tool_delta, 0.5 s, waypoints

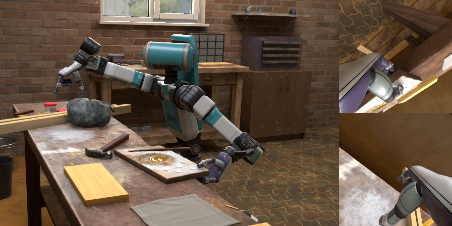R -435 321 1895, 0 100 0, -91 0 -42, 65, tips 15 -10 122, 16 103 119, 7 37 87, -9 31 78, -18 32 71. L 121 515 1453, -86 -17 -47, 15 -98 8, 25, tips 15 -29 121, 21 -68 123, 4 -69 122, -12 -70 119, -28 -72 108. Camera 525, 1 21 98, 100 -3 0

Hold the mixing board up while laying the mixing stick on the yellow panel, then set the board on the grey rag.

R500500500500500500501t500500500i500500500m500500501r500500500l500500500 L500500500500501500501t499501501i500500501m500502500r500509500l500508500
